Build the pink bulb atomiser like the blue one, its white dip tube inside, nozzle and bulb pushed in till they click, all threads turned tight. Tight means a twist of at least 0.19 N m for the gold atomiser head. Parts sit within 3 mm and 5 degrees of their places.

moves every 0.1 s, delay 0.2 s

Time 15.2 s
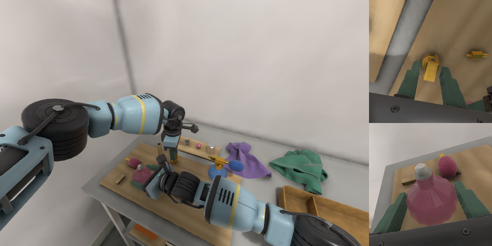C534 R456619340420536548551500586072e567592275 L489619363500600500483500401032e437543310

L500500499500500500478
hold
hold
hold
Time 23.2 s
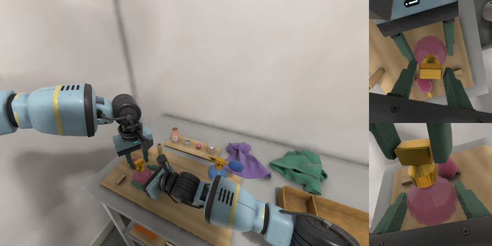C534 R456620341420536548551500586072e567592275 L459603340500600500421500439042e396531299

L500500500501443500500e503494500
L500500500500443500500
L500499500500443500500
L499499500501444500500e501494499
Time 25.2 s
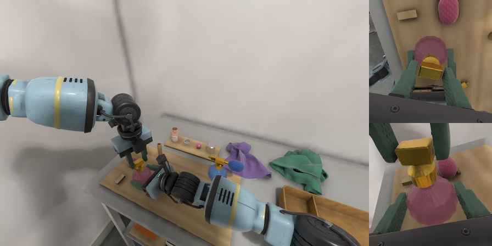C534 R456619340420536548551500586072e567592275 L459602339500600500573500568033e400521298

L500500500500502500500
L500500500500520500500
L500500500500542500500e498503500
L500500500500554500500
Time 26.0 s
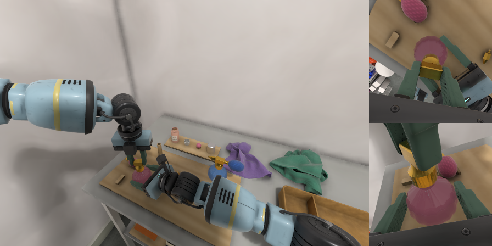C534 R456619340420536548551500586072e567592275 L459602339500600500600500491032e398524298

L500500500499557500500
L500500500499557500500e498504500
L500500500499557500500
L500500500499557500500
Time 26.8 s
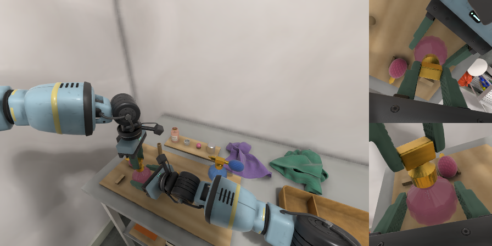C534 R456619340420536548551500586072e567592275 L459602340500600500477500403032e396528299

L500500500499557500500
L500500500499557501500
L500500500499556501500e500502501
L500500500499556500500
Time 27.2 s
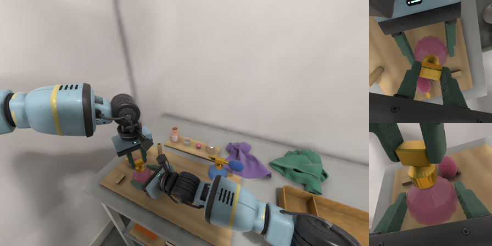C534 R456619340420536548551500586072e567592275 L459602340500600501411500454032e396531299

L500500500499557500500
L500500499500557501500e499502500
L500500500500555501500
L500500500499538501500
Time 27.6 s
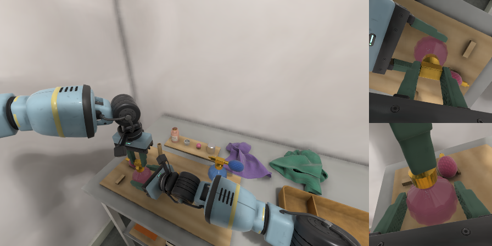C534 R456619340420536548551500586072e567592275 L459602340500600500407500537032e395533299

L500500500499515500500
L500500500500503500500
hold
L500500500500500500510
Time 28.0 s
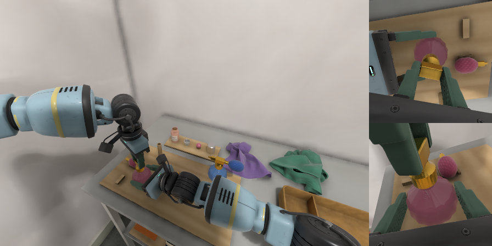C534 R456619340420536548551500586072e567592275 L459602339500600500432500573032e395534299

hold
hold
hold
L500500500500498501500
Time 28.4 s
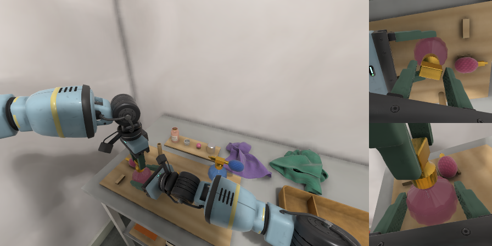C534 R456619340420536548551500586072e567592275 L459602340500600500432500573042e395534299

L500500500500481501500
L500500500500458500500e501495500
L500500500501446500500
L500500500501444500500
L500500500500443500500e501496501
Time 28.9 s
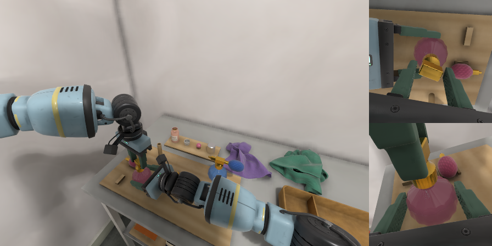C534 R456619340420536548551500586072e567592275 L459602339500600500413500549042e395533299

L499500500500443500500
L500500500501443500500
L500500500501444500500e501495499
L500499500501444500500
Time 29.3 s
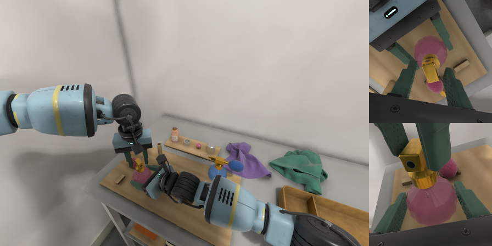C534 R456619340420536548551500586072e567592275 L459602340499600500406500466042e396532299

L500500500501443500500e501494499
L500501500500443500500
L500500500500443500500e503494500
L500499500501443500500
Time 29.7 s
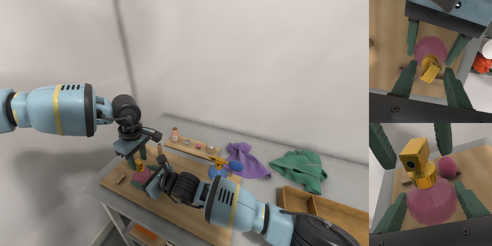C534 R456619340420536548551500586072e567592275 L459603340499600501464500407042e396530299

L500499500501444500500
L500500500500444500500e503494500
L500500500500443500500
L500500500501443500500
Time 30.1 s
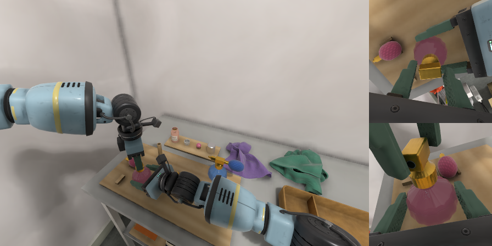C534 R456619340420536548551500586072e567592275 L459602339499600500546500411042e397527299

L500501500501444500500e503495500
L500500500500443500500
L500499500500443500500
L500500500501443501500e504491499
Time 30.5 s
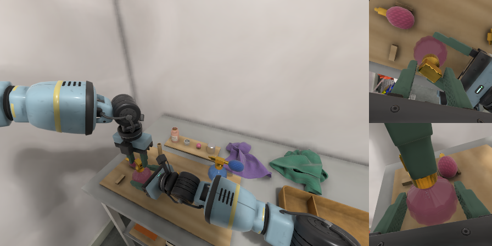C534 R456619340420536548551500586072e567592275 L459602339500600500597500477042e398525299

L500500500501446501500
L500500500500463500500
L500500500500485500500
hold
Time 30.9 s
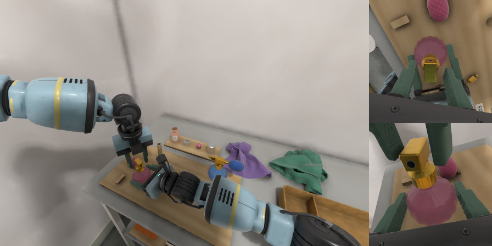C534 R456619340420536548551500586072e567592275 L459602339499600500582500558042e400521298

L500500500500500500500
L500500500500500500467
hold
hold
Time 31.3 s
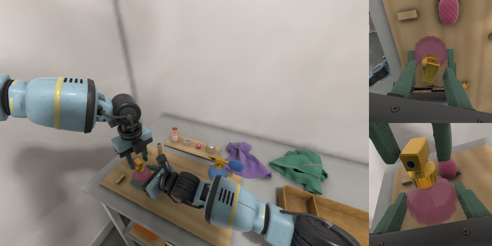C534 R456619340420536548551500586072e567592275 L459602339500600500573500568042e400521298

hold
hold
hold
L500500500500502500500
L500500500500520500500
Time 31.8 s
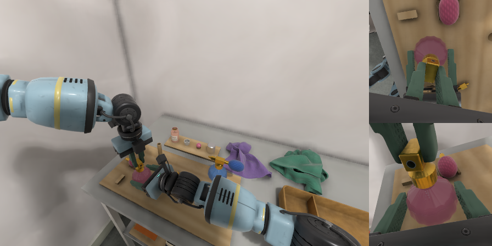C534 R456619340420536548551500586072e567592275 L459602339499600500573500568017e400521298

L500500500499544500500e499504501
L500500500499556500500
L500500500499559500500
L500500500499559500500e497505500
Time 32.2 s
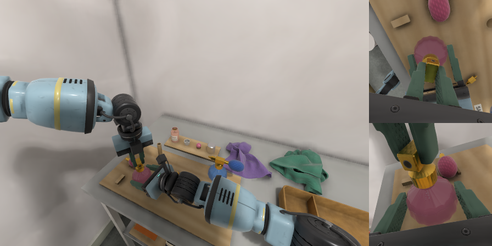C534 R456619340420536548551500586072e567592275 L459602339499600500591501542017e399522298

L500500500499559500500
L500500500499559500500
L500500500499560500500
L500500500499559500500e498504500
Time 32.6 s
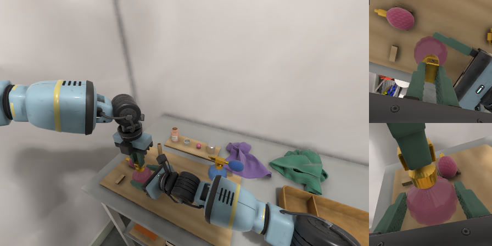C534 R456619340420536548551500586072e567592275 L459602340500600501594501466017e398525299

L500500499499559500500
L500500500499559501500
L500500500499559501500e500504501
L500500500499559500500
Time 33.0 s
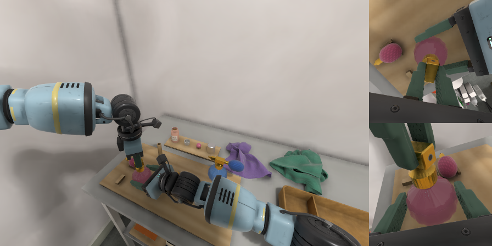C534 R456619340420536548551501586072e567592275 L459602340500600501522501402017e396528299

L500500500499560500500
L500500500499560501500e501503501
L500500500500559501500
L500500500500559500500
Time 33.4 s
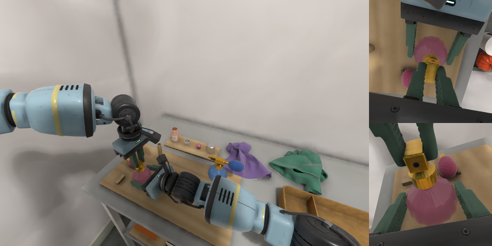C534 R456619340420536548551500586072e567592275 L459603340501600500438501422017e396531299

L500500500499559500500e500503501
L500500500500560500500
L500500500500558501500
L500500500500539500500
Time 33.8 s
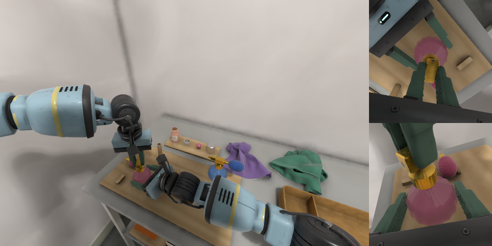C534 R456619340420536548551500586072e567592275 L459603340501600500401501488017e395533299

L500500500500516500500
hold
hold
R499500499499498500512
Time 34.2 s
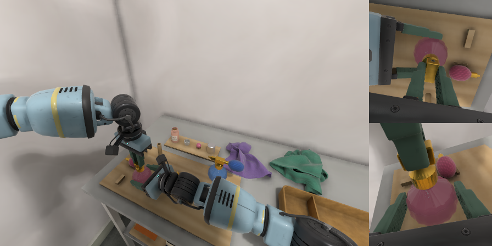C534 R456619340421536549553499585072e566593274 L459602340501600500415500552017e395534299

hold
hold
R500500499
R503499497
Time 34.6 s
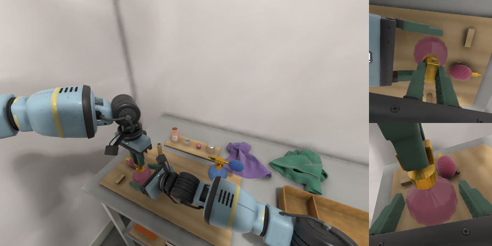C534 R456619340421536549552500585084e566592275 L459602340500600500416500554017e395534299

R510495493
R520490488
R531482482
R536470479e543494492
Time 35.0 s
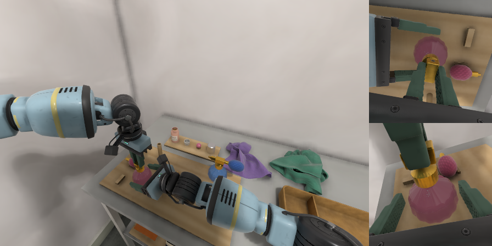C534 R458618339420536548551500586084e569592274 L459602340501600500416500554017e395534299

R532456481499500499500
R526446484498500497500
R524442485498500497500e527469507
R524441485498501497500e525465507
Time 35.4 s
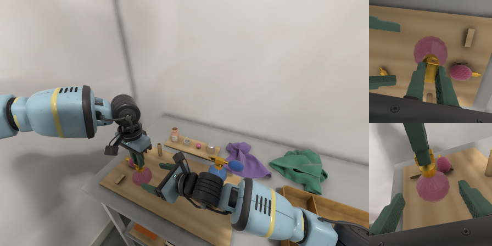C534 R472605331420537548552500586084e585590271 L459603340500600500416500554017e395534299

R524442486498501497500e523462506
R524441486498500498500e522459505
R524441485498500498500e520458503
R522449486498501497500
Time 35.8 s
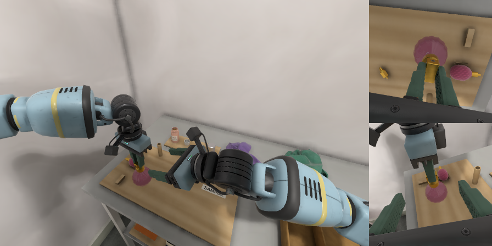C534 R483580324423542548552500585084e596576274 L459603340500600500416500554017e395534299

R515470490
R507493495499500498500
R501509500499500499500
R497514502
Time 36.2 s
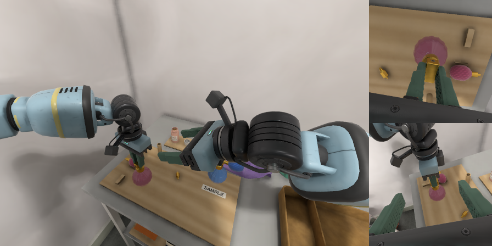C534 R492561318425546547553500585084e604562274 L459603340500600500416500554017e395534299

R497509502
hold
hold
R502505497498500496500 L500500500500500500515
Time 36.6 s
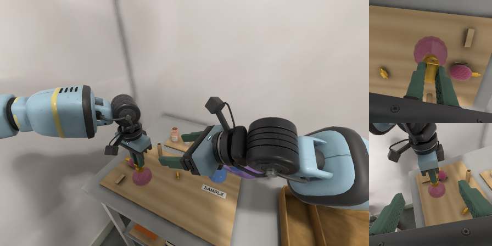C534 R492564318425547547553500585084e604564274 L459603339500600500416500554017e395534299

R505510494495500491500 L500498500
R508516490491500486500 L500490500
R510522487487500481500 L503483500500498500500
R512527482484500475500e484471513 L518491502500491500500e516491507
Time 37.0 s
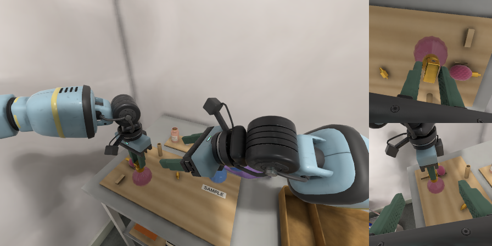C534 R493566317428553545553500585084e603561274 L459602340500600500416500554032e395534299

R516531479482500470500e480469514 L535505504500483500500
R519531478481500469500 L547520505500478501500
R519529478481500470500 L551530505500475501500
R516526481483500473500 L548542502499476500500
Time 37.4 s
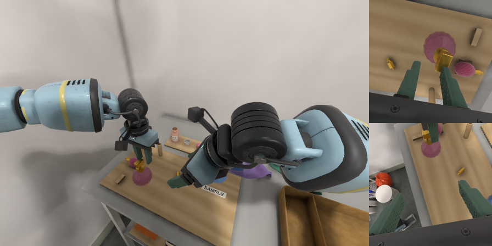C534 R498578309453584529553500585084e598551279 L467599340500600500409500542032e402531302

R512521486486500478500 L538547502499478500500
R507514491490500484500 L521540503499484500500
R503508494494500490500 L515519503501490498500
R503503495498500495500 L511504500501495498500
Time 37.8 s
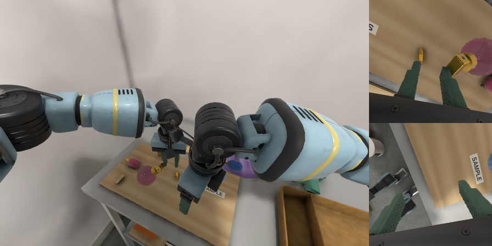C534 R505589301491599506553500585084e585545285 L488611342498600500400498509032e422537309

hold
R501500500500500500500
hold
hold
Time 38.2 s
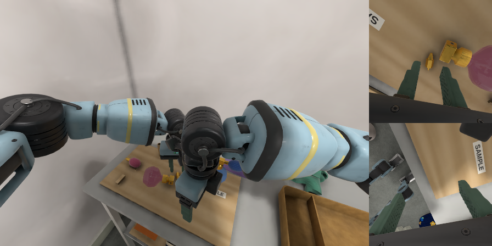C534 R507591299500600500553500585084e582544286 L493615343500600500400500499032e426540310

hold
hold
hold
hold
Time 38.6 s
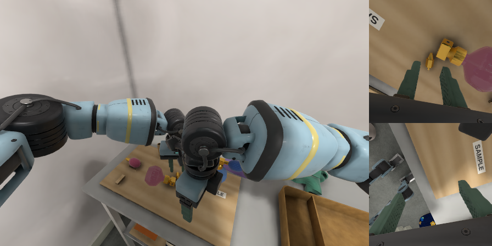C534 R507591299500600500553500585084e583544285 L493615343500600500400500499032e427540310

hold
hold
hold
hold
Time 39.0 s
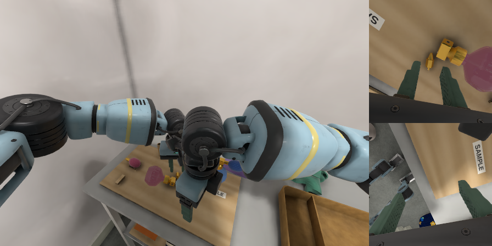C534 R507592299500600500553500585084e583544285 L493615343500600500400500499032e427540310

L500507500500498500495
L500514500500495500500
L500520500500495500500
L500520500500497500500
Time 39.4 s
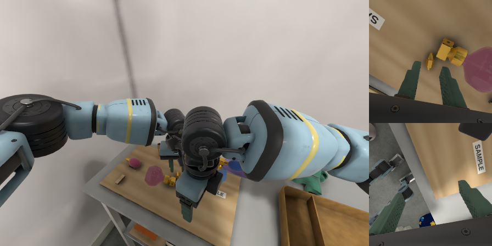C534 R507592299500600500553500585084e583544285 L493616343500600500400500498027e427541310

L500519499e505507501
L500517499
L500517497
hold
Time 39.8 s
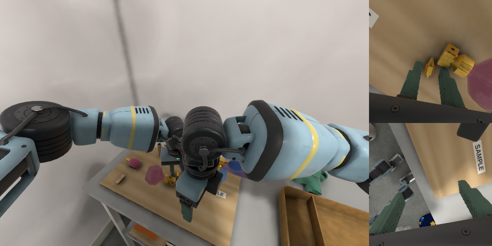C534 R507591299500600500553500585084e583544286 L493623343500600501400500493027e428544310

hold
hold
hold
hold
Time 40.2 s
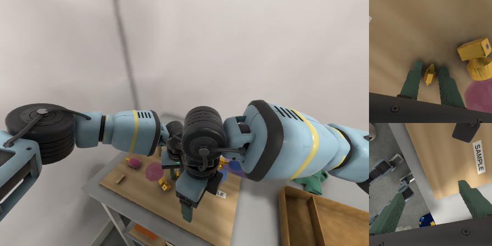C534 R507591299500600500553500585084e583544285 L493627342500600500400500493027e429545310

L500500500500500500473
hold
hold
hold
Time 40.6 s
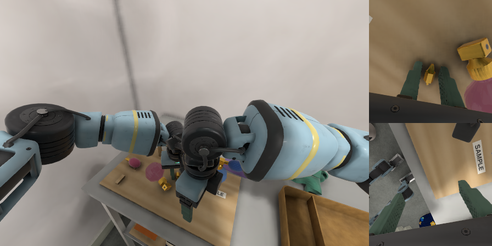C534 R507591299500600500553500585084e583544285 L493627342500600500400500493025e429545310

hold
hold
R496500504502500503474 L500492500
R491501508504500507500 L499482500
R486502512507500512500 L493471498500503500500
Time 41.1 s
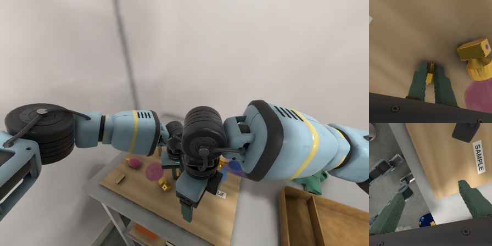C534 R507591299500600500553500585084e583544285 L493627342500600500400500493014e429545310

R481502517510500516500 L485465495500506500500
R474502523513500521500 L472464490500512500500
R469502527516500525500 L459468485499518501500
R467501530518500528500 L453472483499520500500
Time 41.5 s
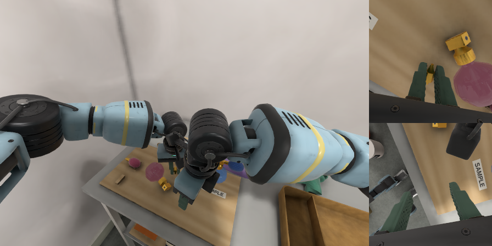C534 R501592304484598510553500585058e585548285 L490616341500600501400500498014e423539309

R466500531518500530500 L453473482499520500500e451484480
R466499531519500530500 L455474482499520501500e456486478
R467499530519500530500e501545487 L458477484499519501500e460491477
R469504527517500527500 L464487488499516500500e467497480
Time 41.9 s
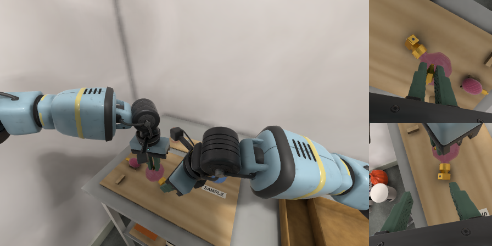C534 R487592317447578533553500585058e590562281 L471602334500600501403500526014e402531302

R473509523514500523500 L472497493499512500500
R481519515509500514500 L483508497499508501500
R489524509504500506500 L492514500500505500500
R493520504 L498516502
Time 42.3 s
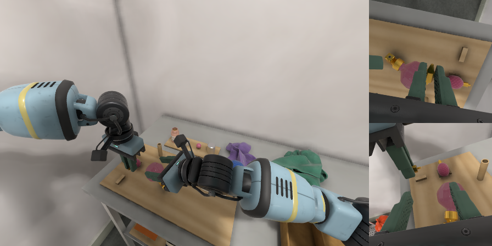C534 R474594329423542548553500585058e588581276 L455596329500600500412500548014e388530294

R496515502 L500514503500501500500
R498508501 L500509502
L500503501
hold
